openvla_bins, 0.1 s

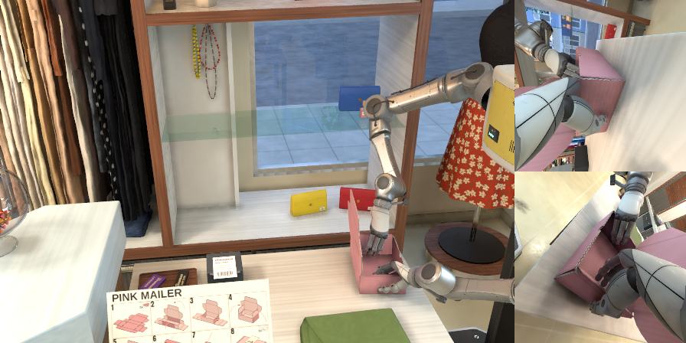R 415 272 1834, -28 78 56, -11 55 -83, 40, tips 14 21 134, 25 79 135, 7 75 136, -11 74 132. L 400 382 1647, -68 59 42, -8 52 -85, 3, tips 19 -49 130, 24 -68 134, 6 -69 135, -11 -70 131. Base. Camera 1118, -3 -89 -45

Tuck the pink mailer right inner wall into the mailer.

128 128 129 126 126 131 39 128 123 129 128 130 129 128 130 128 128 128 128 128 128 128 128 128 128 0 128 128 128 128 128 128 128 128 128 128 128 128 128 128 128
